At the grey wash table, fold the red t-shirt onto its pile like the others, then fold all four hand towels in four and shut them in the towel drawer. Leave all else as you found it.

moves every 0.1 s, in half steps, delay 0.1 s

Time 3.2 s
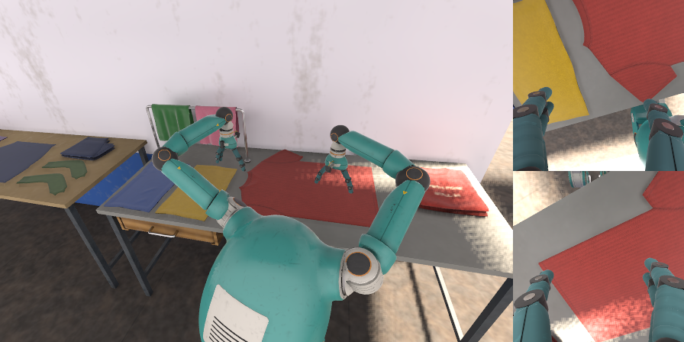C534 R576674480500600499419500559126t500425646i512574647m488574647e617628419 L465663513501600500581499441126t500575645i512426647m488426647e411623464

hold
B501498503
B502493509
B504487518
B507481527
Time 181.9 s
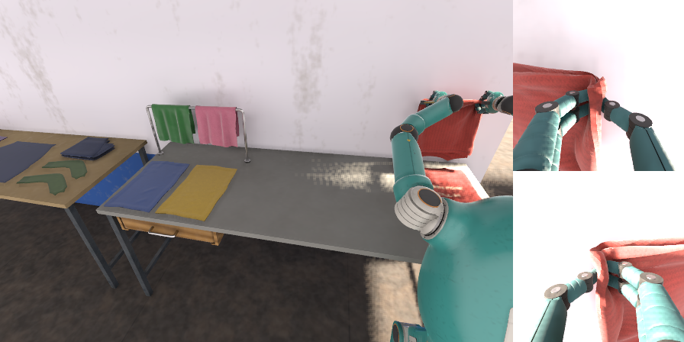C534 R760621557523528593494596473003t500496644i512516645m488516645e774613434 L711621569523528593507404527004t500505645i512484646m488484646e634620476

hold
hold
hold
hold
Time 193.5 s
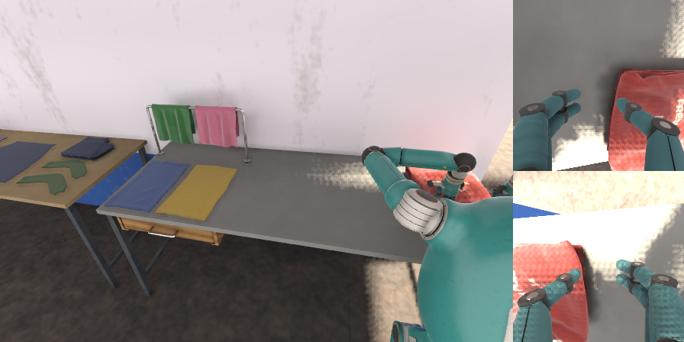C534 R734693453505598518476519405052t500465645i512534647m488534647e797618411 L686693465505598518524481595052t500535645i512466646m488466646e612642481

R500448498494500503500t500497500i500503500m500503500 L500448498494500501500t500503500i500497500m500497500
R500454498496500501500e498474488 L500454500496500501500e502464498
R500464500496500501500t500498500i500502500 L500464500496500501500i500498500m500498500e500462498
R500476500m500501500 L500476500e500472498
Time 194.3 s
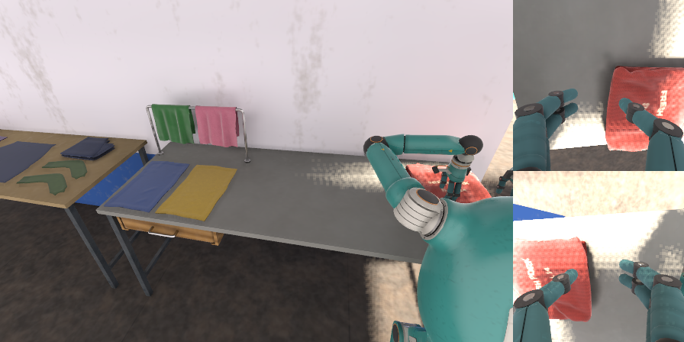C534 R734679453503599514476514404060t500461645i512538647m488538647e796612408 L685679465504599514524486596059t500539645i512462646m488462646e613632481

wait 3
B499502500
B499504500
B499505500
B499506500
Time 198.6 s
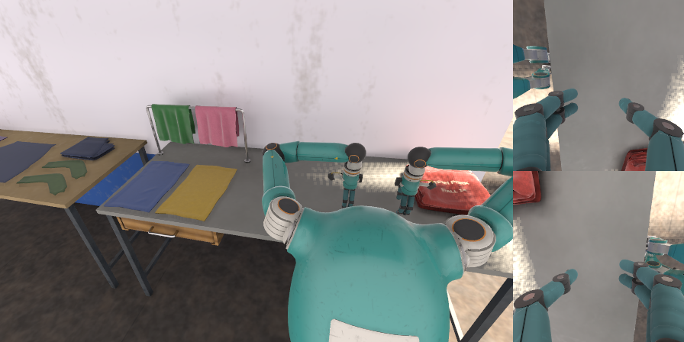C534 R630679450503599514477514404060t500461645i512538647m488538647e690612405 L581679461504599514524486596059t500539645i512462646m488462646e506632477

B488539500
B489540500
B489540500
B489540500
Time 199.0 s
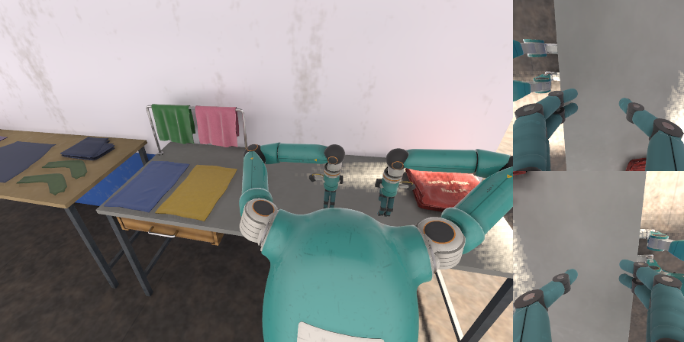C534 R611679449503599514477514404060t500461645i512538647m488538647e672612404 L563679460504599514524486596059t500539645i512462646m488462646e487632476

B488540500
B488540501
B488540501
B488541500
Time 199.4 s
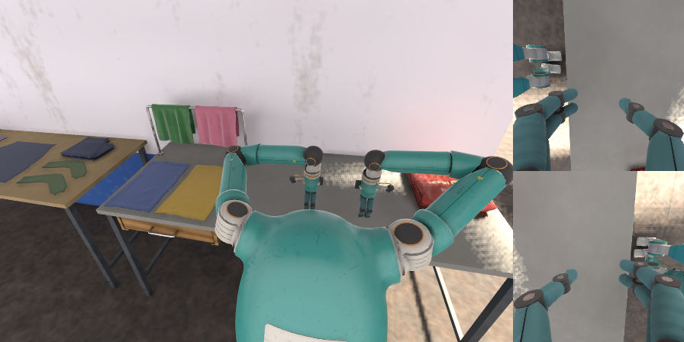C534 R593679448503599514477514404060t500461645i512538647m488538647e653612404 L544679460504599514523486596059t500539645i512462646m488462646e469632475

B489541500
B489540500
B488541500
B488540500
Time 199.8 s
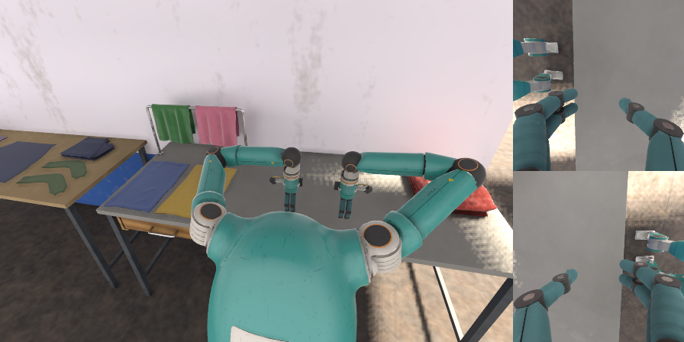C534 R571679447503599514477514404060t500461645i512538647m488538647e634612403 L523679459504599514523486596059t500539645i512462646m488462646e450632474

B488540501
B488540501
B489540500
B489540500
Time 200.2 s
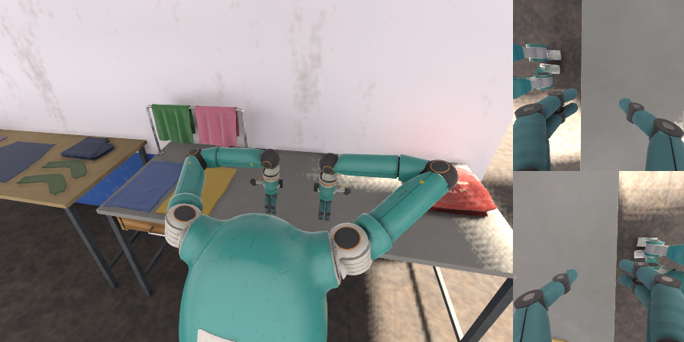C534 R555679447503599514477514404060t500461645i512538647m488538647e615612402 L506679458504599514523486596059t500539645i512462646m488462646e431632473

B489539500
B489538500
B489539501
B489538501
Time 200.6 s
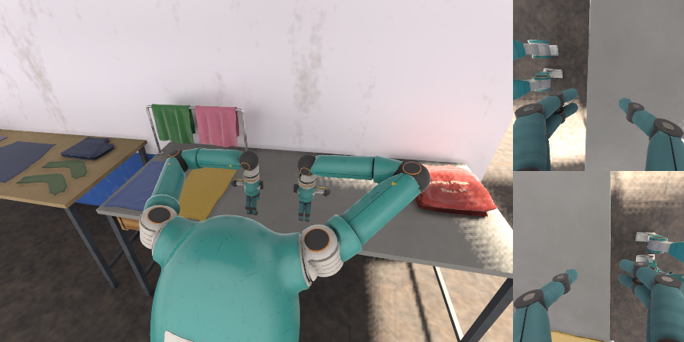C534 R535679446503599514477514404060t500461645i512538647m488538647e597612402 L486679457504599514523486596059t500539645i512462646m488462646e413632473

B489537500
B489537500
B489537500
B490536500
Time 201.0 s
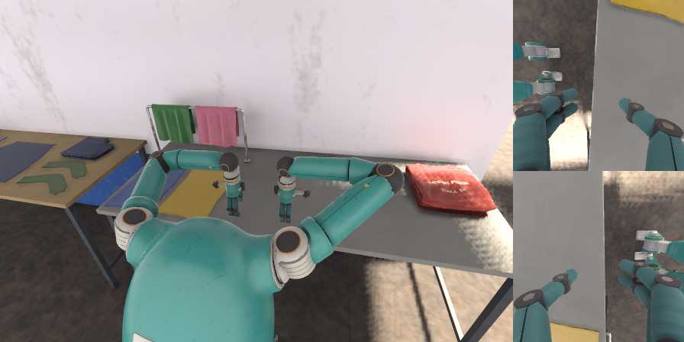C534 R519679445503599514477514404060t500461645i512538647m488538647e580612401 L471679457504599514523486596059t500539645i512462646m488462646e395632472

B490535500
B490535501
B490534501
B490533500
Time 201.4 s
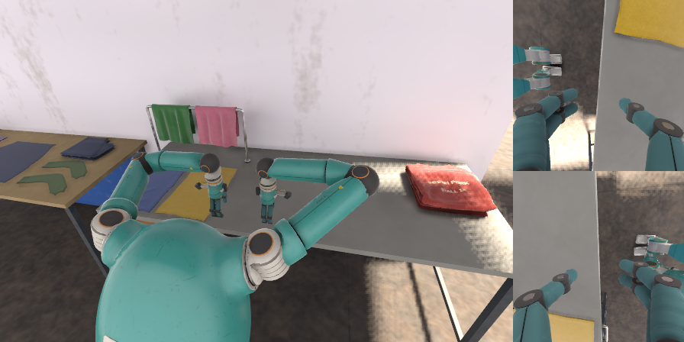C534 R501679445503599514477514404060t500461645i512538647m488538647e564612400 L452679456504599514523486596059t500539645i512462646m488462646e379632471

B491533500
B491532500
B491531500
B491530500
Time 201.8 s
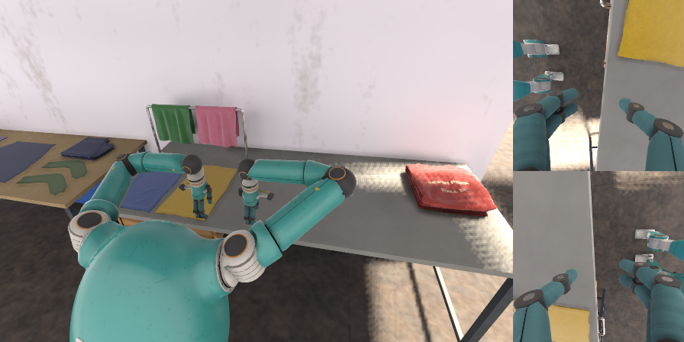C534 R486679444503599514477514404060t500461645i512538647m488538647e549612400 L437679455504599514523486596059t500539645i512462646m488462646e364632470

B492529500
B492528501
B492527501
B492526500
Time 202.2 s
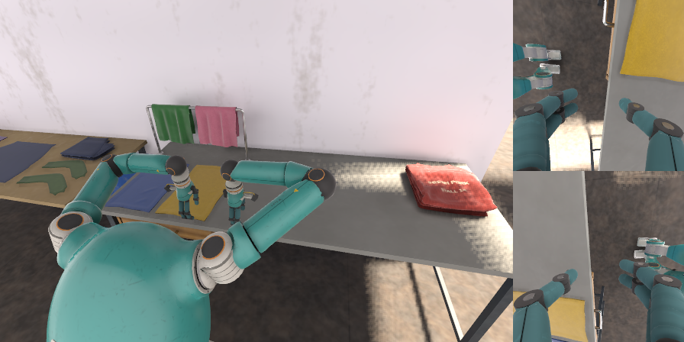C534 R474679444503599514478514404060t500461645i512538647m488538647e536612399 L425679455504599514523486596059t500539645i512462646m488462646e351632470

B493525500
B493525500
B493524500
B494522500
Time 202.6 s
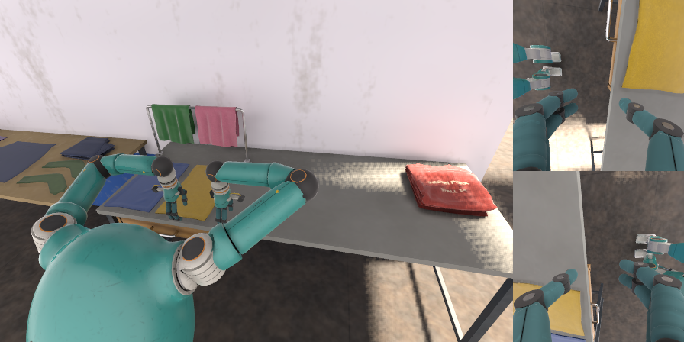C534 R461679443503599514477514404060t500461645i512538647m488538647e524612399 L412679454504599514523486596059t500539645i512462646m488462646e339632469

B494521500
B494520500
B494519500
B495518500
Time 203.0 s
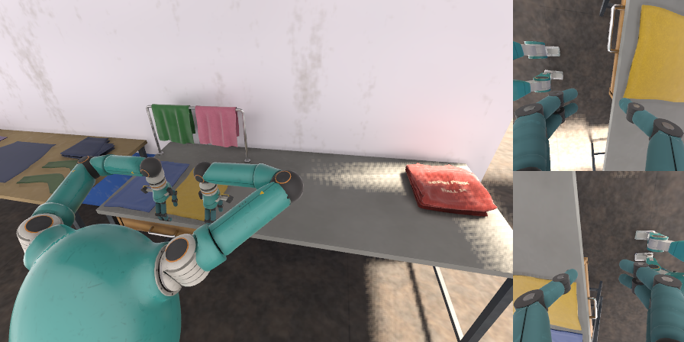C534 R453679442503599514477514404060t500461645i512538647m488538647e515612398 L404679454504599514523486596059t500539645i512462646m488462646e330632469

B496516500
B496515501
B496514501
B496513500
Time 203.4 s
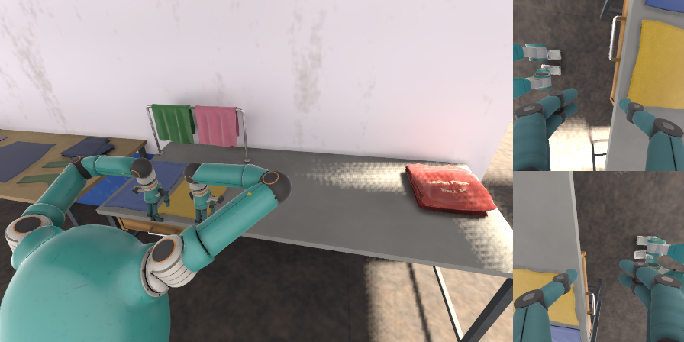C534 R445679442503599514478514404060t500461645i512538647m488538647e508612398 L397679453504599514523486596059t500539645i512462646m488462646e323632468

B496512500
B497511500
B497509500
B498508500
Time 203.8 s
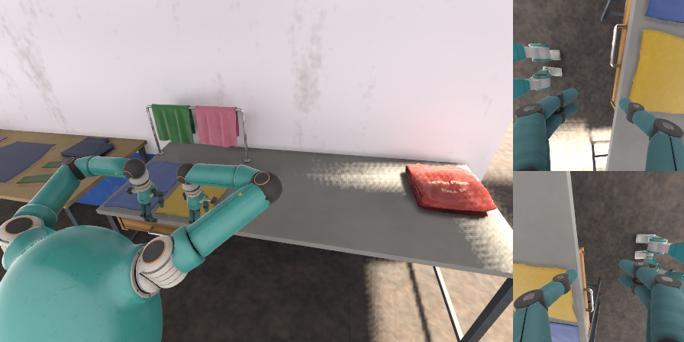C534 R440679442503599514478514404060t500461645i512538647m488538647e503612398 L391679453504599514523486596059t500539645i512462646m488462646e318632468

B498507500
B498505500
B499504500
hold
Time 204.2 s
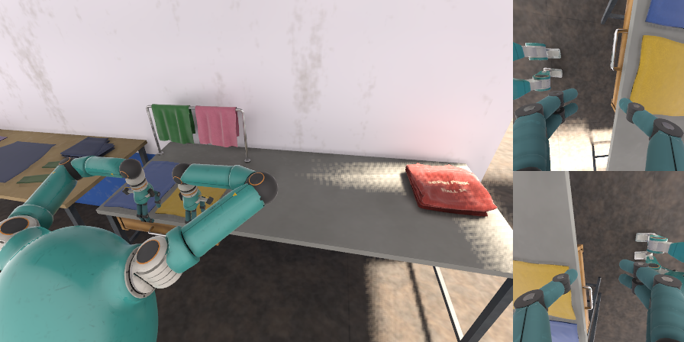C534 R437679442503599514478514404060t500461645i512538647m488538647e500612398 L388679453504599514523486596059t500539645i512462646m488462646e315632468

B500501500
hold
hold
hold
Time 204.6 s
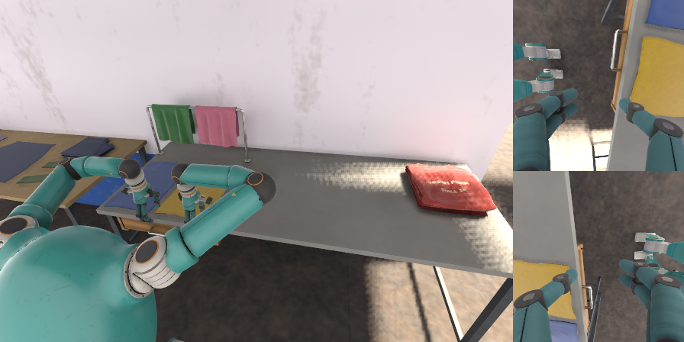C534 R437679442503599514478514404060t500461645i512538647m488538647e500612398 L388679453504599514523486596059t500539645i512462646m488462646e315632468

B505498500
B515493500
B526488499
B537483499
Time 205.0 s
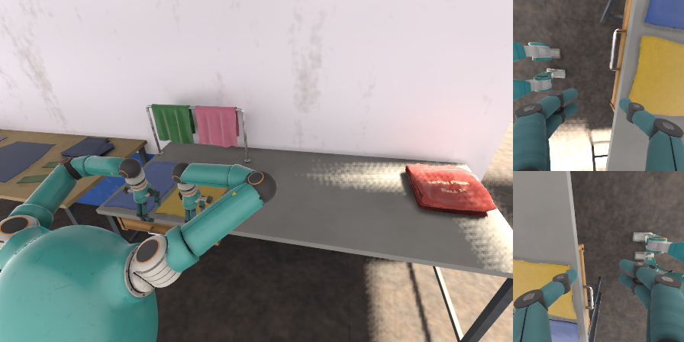C534 R439679445503599514478515404060t500461645i512538647m488538647e504612403 L390679456504599514523485596059t500539645i512462646m488462646e319632473

B545479499
B551476499
B555474499
B557473498
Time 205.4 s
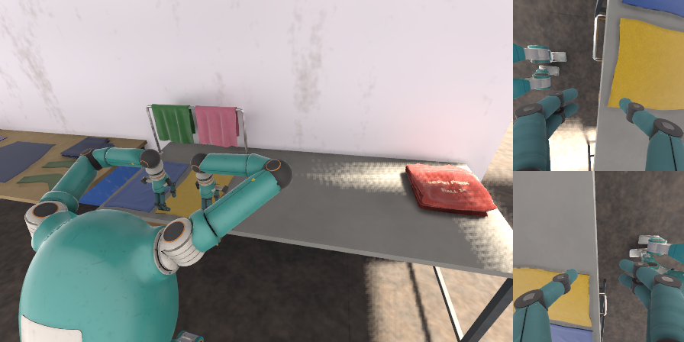C534 R454679463503599514477515404060t500461645i512538647m488538647e519612422 L405679474504599514523486596059t500539645i512462646m488462646e335632492

B556474498
B553476499
B548478499
B540481499
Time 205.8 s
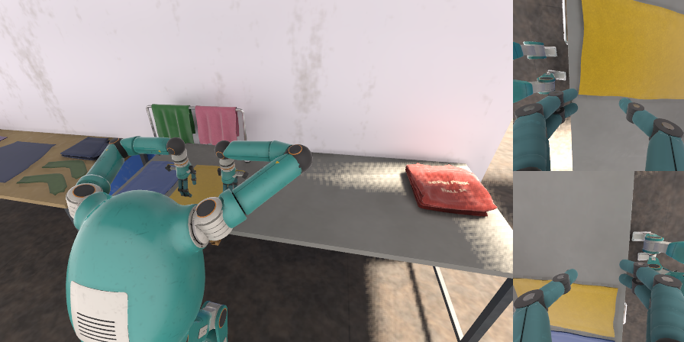C534 R473679486503599514477514404060t500461645i512538647m488538647e536612441 L425679498504599514523486596059t500539645i512462646m488462646e351632513

B531485499
B521490500
B510496500
hold
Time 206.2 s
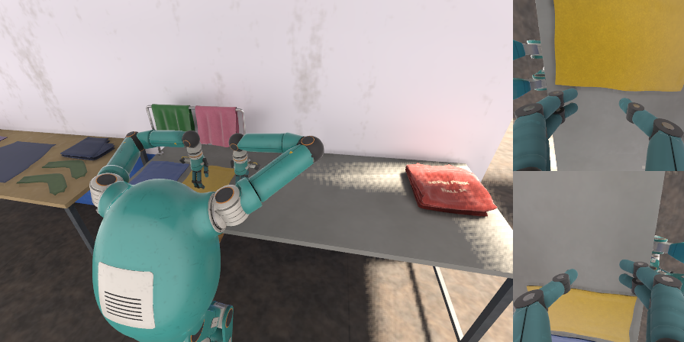C534 R481680495503599514477514404060t500461645i512538647m488538647e543612450 L432680507503599513524486596059t500539645i512462646m488462646e359632522

hold
hold
hold
hold
